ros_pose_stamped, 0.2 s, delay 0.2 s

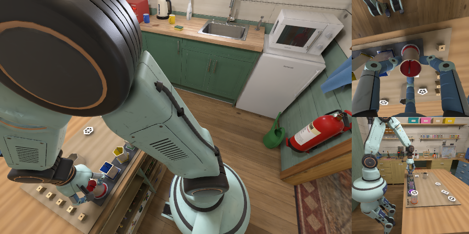R 343 168 101, 0 0 -100, 65 76 0, 43, tips 0 -29 147, 26 15 146, -25 15 147. Base. Camera 2 141 669, 24 -57 -78, -92 -39 0
pose: {position: {x: 0.3430, y: 0.1677, z: 0.1012}, orientation: {x: -0.347, y: -0.938, z: -0.001, w: 0.001}}
gripper: {position: 0.0434}
thumb: {thumb_x: 0.0000, thumb_y: -0.0293, thumb_z: 0.1468}
index: {index_x: 0.0264, index_y: 0.0153, index_z: 0.1465}
middle: {middle_x: -0.0253, middle_y: 0.0148, middle_z: 0.1468}
base: {forward: 0.0000, left: 0.0000, turn_left: 0.000}

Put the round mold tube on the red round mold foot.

pose: {position: {x: 0.3429, y: 0.1677, z: 0.0917}, orientation: {x: -0.347, y: -0.938, z: -0.001, w: 0.000}}
gripper: {position: 0.0287}
thumb: {thumb_x: 0.0000, thumb_y: -0.0204, thumb_z: 0.1440}
index: {index_x: 0.0157, index_y: 0.0092, index_z: 0.1427}
middle: {middle_x: -0.0152, middle_y: 0.0086, middle_z: 0.1433}
base: {forward: 0.0000, left: 0.0002, turn_left: 0.000}
